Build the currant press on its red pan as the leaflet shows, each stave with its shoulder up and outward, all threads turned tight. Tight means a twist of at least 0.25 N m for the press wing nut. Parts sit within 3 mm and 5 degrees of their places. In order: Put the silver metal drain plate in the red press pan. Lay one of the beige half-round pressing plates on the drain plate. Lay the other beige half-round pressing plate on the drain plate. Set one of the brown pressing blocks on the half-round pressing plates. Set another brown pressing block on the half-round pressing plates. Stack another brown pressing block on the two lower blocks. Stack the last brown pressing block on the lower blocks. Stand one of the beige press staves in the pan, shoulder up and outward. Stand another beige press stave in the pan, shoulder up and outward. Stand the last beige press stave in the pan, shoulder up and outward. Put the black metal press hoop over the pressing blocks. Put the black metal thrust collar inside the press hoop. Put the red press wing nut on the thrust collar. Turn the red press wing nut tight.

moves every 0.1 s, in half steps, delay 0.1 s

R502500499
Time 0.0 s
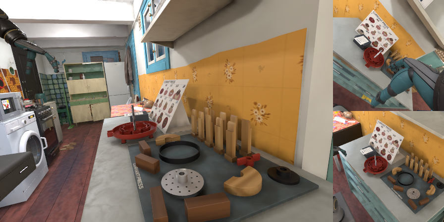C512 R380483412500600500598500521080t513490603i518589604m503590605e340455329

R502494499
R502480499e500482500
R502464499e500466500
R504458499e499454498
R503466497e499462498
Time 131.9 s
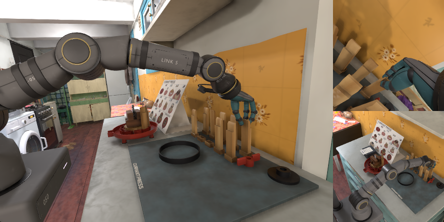C512 R560538374513599505594486531005t513528605i518546607m503547606e454485347

Rt500506498i500495498m501499499
Rt501510496i499493497m501499498
Rt501513496i499492497m501497498
R497500499t501512496
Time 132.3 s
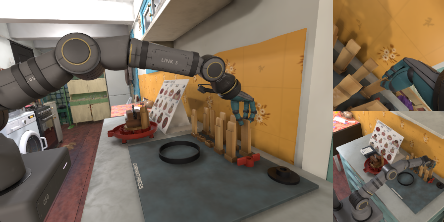C512 R560538374513599505594486531004t513529604i518545606m504546605e454485347

R490498495i500491497
R478496491
R475486490m500496498
R476474492
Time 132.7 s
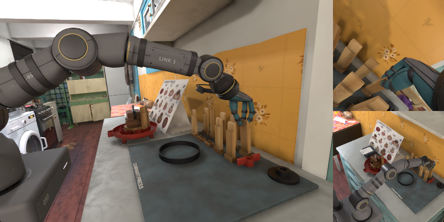C512 R558538373513599505594486531003t513529604i519545606m504546605e453482347

R483454495
R488436496
R487410494
R485388493
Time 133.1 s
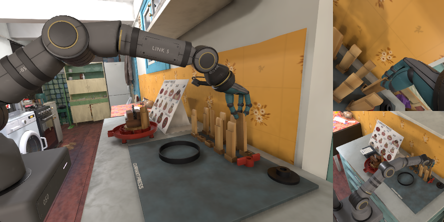C512 R555530372514599505594486531003t513529604i519544606m504546605e449476346

R478370493
R474366499499498503500
R459386523496488501500
R442416551494476500500
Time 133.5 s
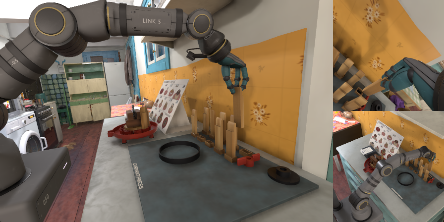C512 R552509372513599504594486532003t513529604i519544606m504546605e445470345

R424454583489464500500t502512496i498492497m500497499
R414480597487458498500
R409496607487454498500
R408502610487454498500
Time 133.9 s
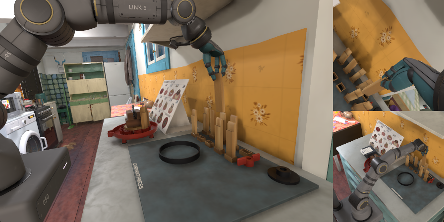C512 R537501387514599500584488553003t513529604i518544606m504546605e436462348

R408502610489454498500
R408502610488454496500
R410502609488454496500
R408504610487452494500
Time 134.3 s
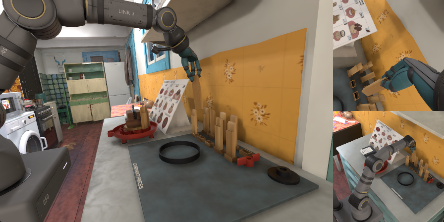C512 R522502406516599497566491574003t513529604i518544606m504546605e429458350

R408504610489452493500
R409504607491454493500
R409504607491454493500
R408506605491456493500t503512496
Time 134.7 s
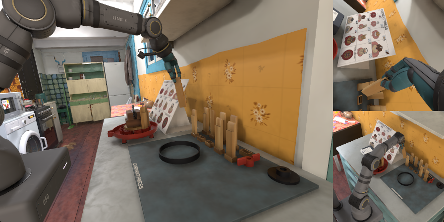C512 R508503422521598496546494589003t513529604i518544606m504546605e426457352

R405516602494466494500
R403526597496478495500
R402538593
R403542590e462506541
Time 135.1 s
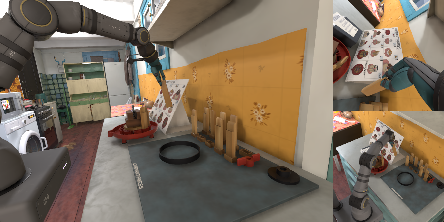C512 R490506442526597496528496596003t514529604i518545606m504546605e422458359

R402546588
R402548588
R402548587
R401548585502498499500
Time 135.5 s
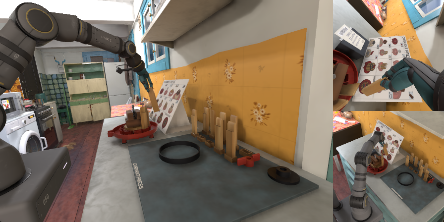C512 R476514455526597496528496596003t514529604i518545606m504546605e417460364

R402550571
R405550555
R427548526
R451540505
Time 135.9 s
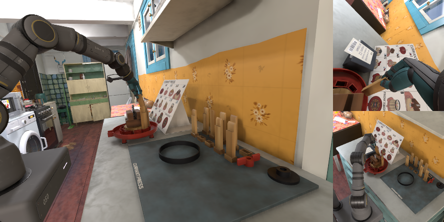C512 R459522467526597497527496596003t514529604i518545606m504546605e411463372

R476526494
hold
hold
hold
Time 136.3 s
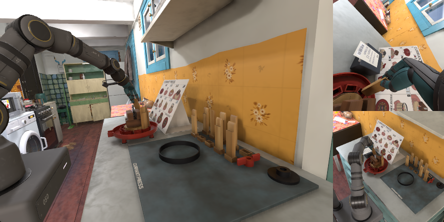C512 R454527467526597497527495596003t514529604i518545606m504546605e408463372

hold
hold
hold
R503498497
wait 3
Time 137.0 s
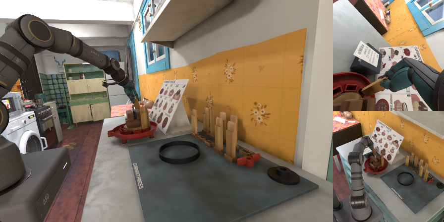C512 R455527467526597497527496596003t514529604i518545606m504546605e408463372

R500506500501504497500
R500512500505506496500
R500518500
R500516500
R500514500
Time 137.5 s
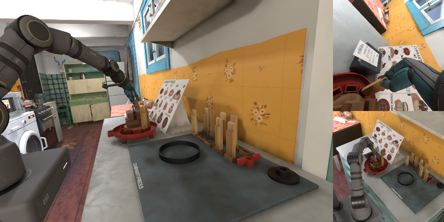C512 R455528467527596498529493595003t514529604i518545606m504546605e406463373

R500512500
R499510496503500501500
R498508494506502504500
R504500492509502512500
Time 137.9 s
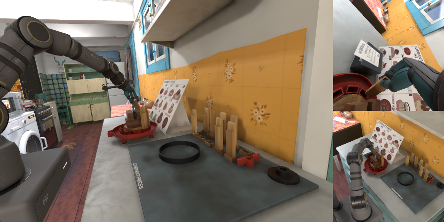C512 R454530467528596499529493595003t515529604i518545606m504546605e406463374

R511494490511502519500
R521492488511500524500
R526494489512500528500
R528496488512500528500
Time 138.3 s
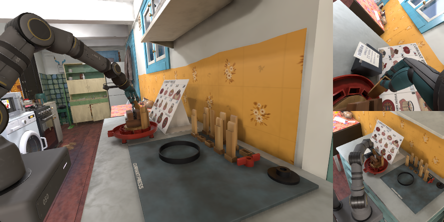C512 R455530466519598504531490595003t515529604i518545606m504546605e410462371

R528498488512500528500
R523500487510500522500
R519502489508500516500
R512506491506500511500
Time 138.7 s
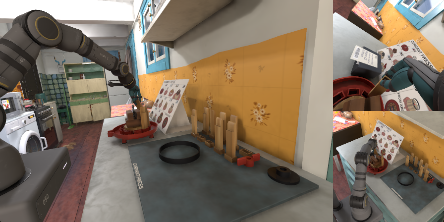C512 R459530465504599511533489594003t515529604i518545606m504546605e418462367

Rt500511496m500498499
R503508497
hold
hold
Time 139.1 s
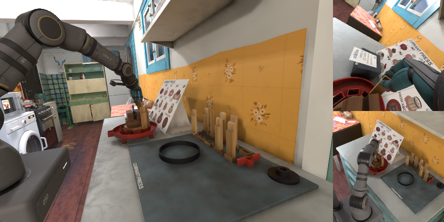C512 R460529464500599514533487593003t515529604i518545606m504546605e421462366

R502496499497500499500
R500486500497500497500
R491486505491498488500
R483492511487498477500
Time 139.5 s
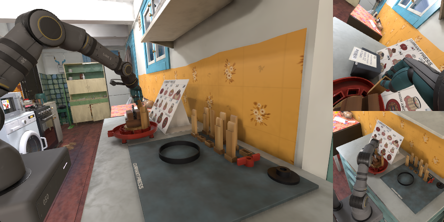C512 R460529464501599512533488594003t514529604i518545606m504546605e420462366

R474502516481498466500
R471506519480498463500
R476504517483498466500
R483502512488498472500
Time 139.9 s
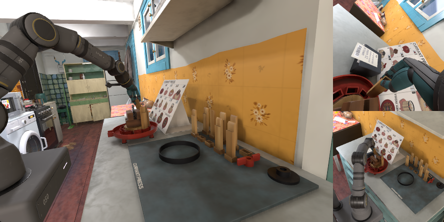C512 R456529467518598502530492595003t514529604i518545606m504546605e413462370

R491500505
hold
hold
hold
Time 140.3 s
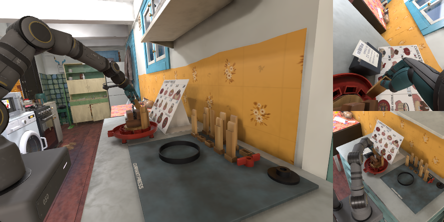C512 R455529468527596499529493596003t514529604i518545606m504546605e407463373

R502496495503502509500
R504492492506504517500
R505490490509504524500
R504492488509504524500
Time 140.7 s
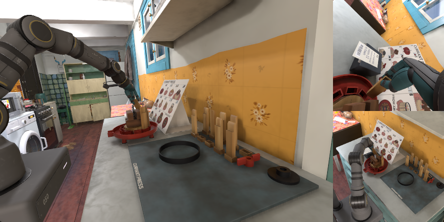C512 R455529467522598500530493595003t514529604i518545606m504546605e408463373

R503494490507502519500
hold
hold
Rt499511497m500497499
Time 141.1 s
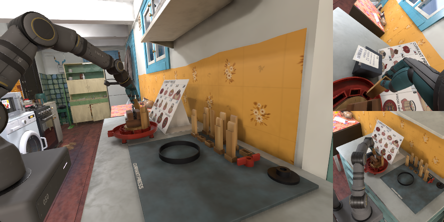C512 R455528466512599504532493594003t514529604i518545606m504546605e412462370

hold
hold
R501502497503502503500
R502506495506502504500
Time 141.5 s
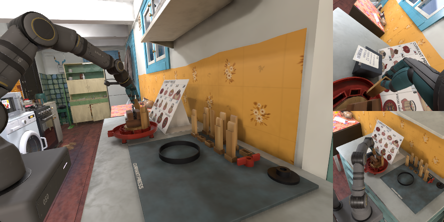C512 R455528466512599504532493594003t513529604i518545606m504547606e412462370

R502510493
R502512495
R501512497
R501512497
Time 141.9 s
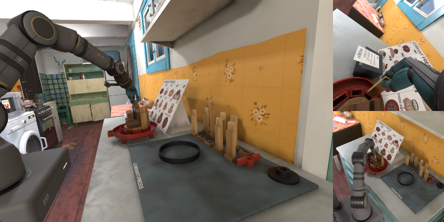C512 R455529466511599506533491594003t513530604i518545606m504547606e413461369

R499512496501500502500
R498510494504500505500
R504508492507500512500t502511496
R511506490509500520500
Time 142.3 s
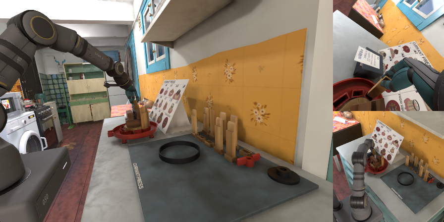C512 R454530466509599509533489594003t513529604i518545606m504546605e414461368

R521504488510500526500
R527504486510500528500
R529506487511500530500
R529508487512500528500
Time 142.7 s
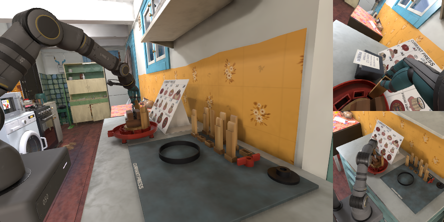C512 R457529464494599515535488593003t514529604i518545606m504545605e421462365

R523508487511500524500
R517510489509500518500
hold
R505512496
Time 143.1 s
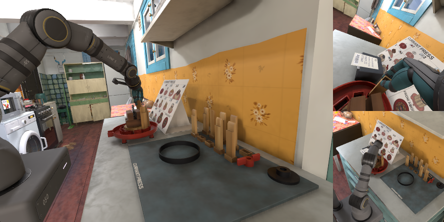C512 R460529463484597520537487592003t514529604i518545606m504545605e427463362

hold
Ri499491496m500499500
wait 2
R500498500
R498488501497500499500
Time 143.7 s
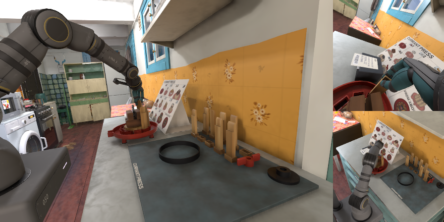C512 R460530463483596521537487592003t514529604i518544606m504545604e428463362

R491488505492500490500
R483494511486498479500
R475504518480498469500
R473508520478498461500
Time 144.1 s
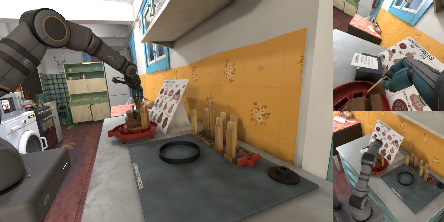C512 R459529463487598517536489593003t514529604i518545606m504546605e425463363

R475508520481498464500
R481506513485500471500
R491506505492500484500
hold
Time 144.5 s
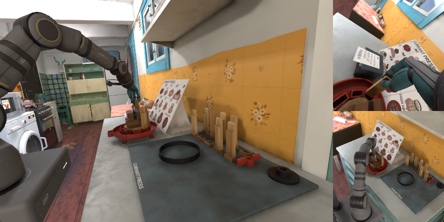C512 R455530467507600506533492594003t514529604i518545606m504546605e415463370

hold
hold
hold
R501496497499500498500
R501490497498500494500
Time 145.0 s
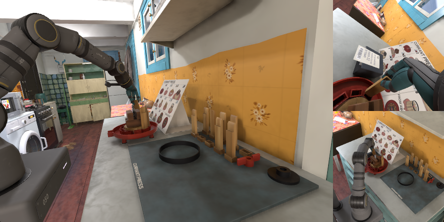C512 R455530467510599504533493594003t514529604i518545606m504546605e414463370

R499492496496500489500
R499496496495500485500
hold
hold
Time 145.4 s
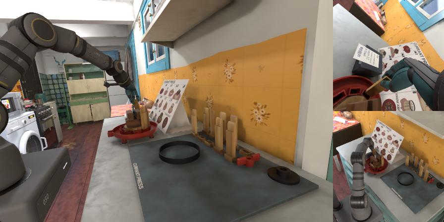C512 R455529466517599502532493594003t514529604i518545606m504546606e411462371

R503498497501500497500
hold
hold
hold
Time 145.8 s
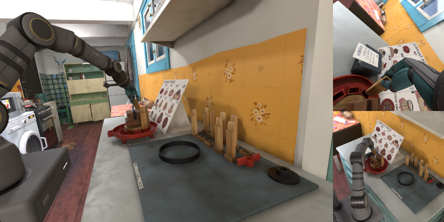C512 R455529466519598502532492594003t514529604i518545606m504546606e410462371

R501498496499502503500
R499498492499502504500
R499502492
R500508494
R499512498
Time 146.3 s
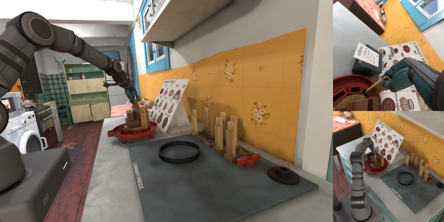C512 R455529466517599501533493594003t514529604i518545606m504546606e410461370

R499510498
R497506497503500501500
R496502495506500504500
R502498493509500512500
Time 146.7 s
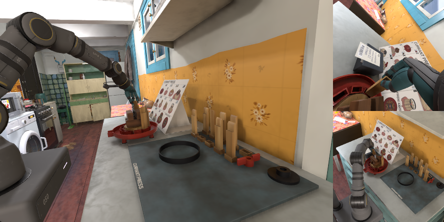C512 R454531465517599502533493594003t514529604i518545606m504546606e410462371

R512494491509500520500
R519492489511502526500
R526494489512502528500
R527496486512500528500
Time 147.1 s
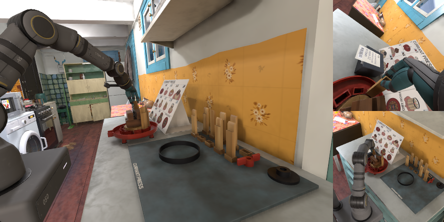C512 R455530465508599507534491594003t514529604i518545606m504546606e414461368

R529498487512500528500
R525500487511500524500
R517500489508500516500
R510502492505500509500
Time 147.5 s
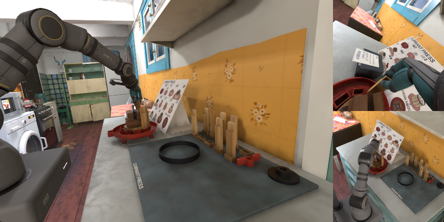C512 R459530463492599513536490593003t514529604i518545606m504546606e423462364

R505502496
hold
hold
hold
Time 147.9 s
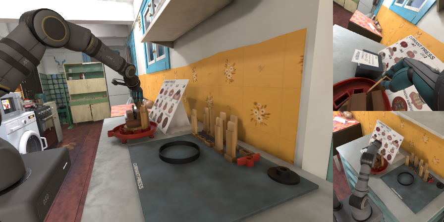C512 R460531462489598515536490593003t514529604i518545606m504546606e425463363

R501488497
R497478499499500498500
R491478505494500489500
R483488511488498479500
R475498518482498468500
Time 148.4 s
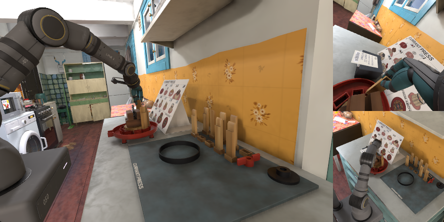C512 R460528462490598515536490593003t514529604i518545606m504546606e424462363

R473502520480498463500
R475500518483500466500
R481500513488500472500
hold
